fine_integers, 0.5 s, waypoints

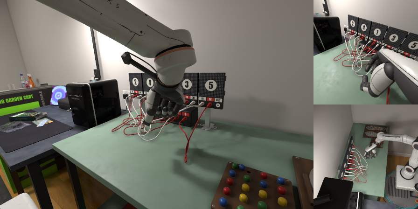R 523 -59 886, -11 40 -91, 96 27 1, 4, tips 24 49 154, 26 86 157, 9 62 105, -14 57 94, -30 55 84. Base. Camera 131 -386 1097, 77 58 -28, 59 -81 -6
52326,-5853,88637,-16793,-22181,-3726,382,2420,4872,15442,2552,8609,15714,872,6159,10526,-1398,5715,9364,-3010,5503,8424,0,0,0

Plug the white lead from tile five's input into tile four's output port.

55585,-3205,81026,-13156,-24161,-2866,357,2408,4853,15438,2544,8571,15707,880,6155,10488,-1401,5705,9299,-2978,5494,8427,8,-4,1
